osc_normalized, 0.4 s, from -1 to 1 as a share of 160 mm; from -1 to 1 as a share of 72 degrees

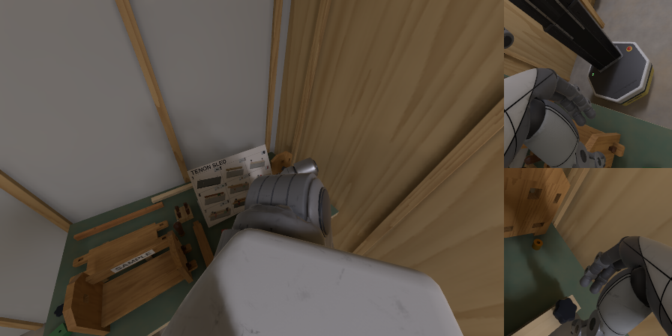R -14 -704 961, 0 0 -100, -28 -96 0, 43, tips 14 21 134, 26 81 135, 7 81 135, -11 43 71. L 570 75 1139, 31 -10 -95, 94 16 29, 44, tips 14 -21 134, 25 -81 135, 7 -81 136, -11 -44 71. Base. Head -75 42. Camera 76 -82 1595, 20 -72 -67, -96 -26 0

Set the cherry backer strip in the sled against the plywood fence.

[0.000, 0.000, 0.094, 0.000, 0.000, 0.000, 0.17, 0.000, 0.000, 0.000, 0.000, 0.000, 0.000, 0.000, 0.000, 0.000, 0.000, 0.000, 0.000, 0.000, 0.000, 0.000, 0.000, 0.000, 0.000, 0.15, 0.000, 0.000, 0.000, 0.000, 0.000, 0.000, 0.000, 0.000, 0.000, 0.000, 0.000, 0.000, 0.000, 0.000, 0.000, 0.000, 0.000]
